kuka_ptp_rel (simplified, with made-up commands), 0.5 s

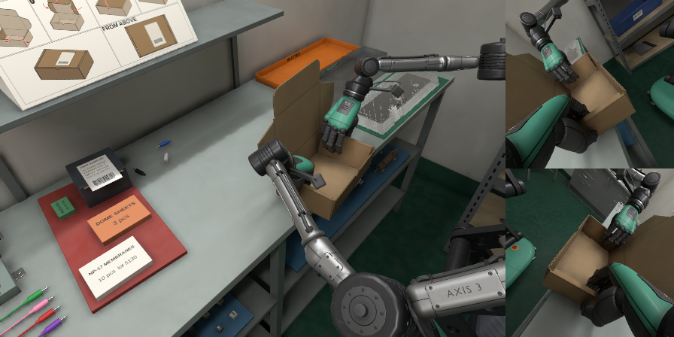R joints 51 51 -55 93 91 -67 -54, 480 -176 843, 0 -4 -100, 14 99 -4, 22, tips 16 30 123, 21 66 125, 4 68 125, -12 71 122, -28 65 109. L joints 49 28 -48 82 81 -76 -60, 495 49 840, 1 -4 -100, 6 100 -4, 5, tips 15 -37 123, 21 -56 125, 5 -57 125, -12 -59 121, -28 -56 109. Torso joints 270. Base. Camera 242 602 1470, 43 -61 -67, -83 -55 -3

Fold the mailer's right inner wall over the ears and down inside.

R: GRIP(2.2)
R: SET_thumb({thumb_x 0.6, thumb_y 9.3, thumb_z -1.8})
R: SET_index({index_x -0.4, index_y -5.3, index_z -1.1})
R: SET_middle({middle_x 0.0, middle_y -4.1, middle_z 0.0})
R: SET_ring({ring_x 0.0, ring_y -1.8, ring_z 0.0})
R: SET_little({little_x 0.3, little_y -2.6, little_z 0.0})
L: GRIP(0.0)
